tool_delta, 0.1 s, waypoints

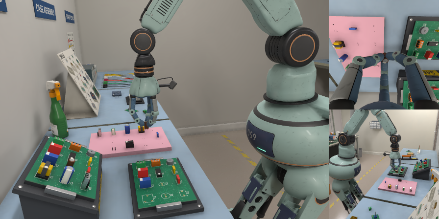R -66 285 767, 0 100 1, -30 0 -95, 7, tips 0 -9 145, 11 6 146, -11 7 146. Base. Camera 400, -1 31 95, 100 3 0

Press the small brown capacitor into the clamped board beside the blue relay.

R514523496499500516532t500530476i463479463m537478463 B500501500
